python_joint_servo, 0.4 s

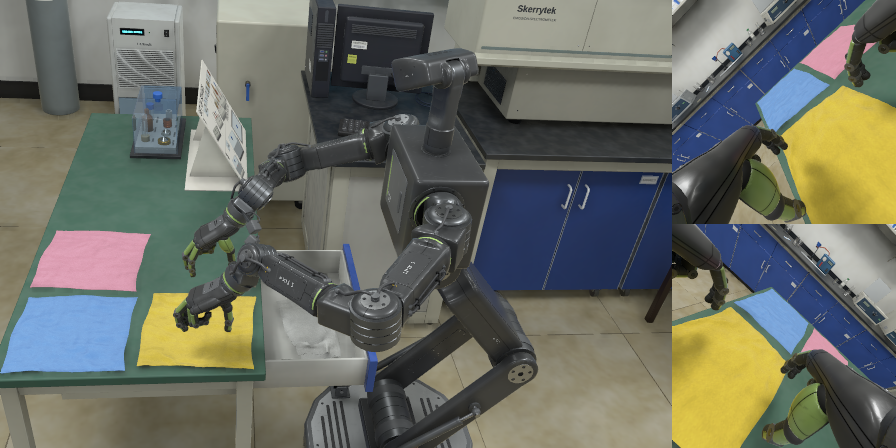R joints 68 12 -70 93 35 -90 63, 530 32 901, -1 0 -100, 99 12 -1, 75, tips 15 2 125, 24 92 125, 6 92 125, -10 40 67, -22 39 60. L joints 86 56 -93 107 56 -60 54, 536 229 899, 0 0 -100, -99 12 0, 75, tips 15 -2 125, 24 -91 125, 6 -92 125, -10 -41 66, -21 -39 59. Torso joints 382. Base. Camera 494 1369 1918, -16 -82 -55, -99 13 9
right.servo_j([1.186, 0.208, -1.223, 1.628, 0.613, -1.563, 1.108])
right.gripper.move(0.075)
right.move_thumb(0.015, 0.002, 0.125)
right.move_index(0.024, 0.092, 0.125)
right.move_middle(0.006, 0.092, 0.125)
right.move_ring(-0.010, 0.040, 0.067)
right.move_little(-0.022, 0.039, 0.060)
left.servo_j([1.493, 0.977, -1.618, 1.868, 0.982, -1.041, 0.944])
left.gripper.move(0.075)
left.move_thumb(0.015, -0.002, 0.125)
left.move_index(0.024, -0.091, 0.125)
left.move_middle(0.006, -0.092, 0.125)
left.move_ring(-0.010, -0.041, 0.066)
left.move_little(-0.021, -0.039, 0.059)
torso.move(0.382)
base.move(0.000, 0.000, 0.000)

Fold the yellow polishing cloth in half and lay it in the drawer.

right.servo_j([1.161, 0.204, -1.237, 1.593, 0.588, -1.521, 1.101])
left.servo_j([1.458, 0.961, -1.624, 1.830, 0.956, -1.005, 0.942])
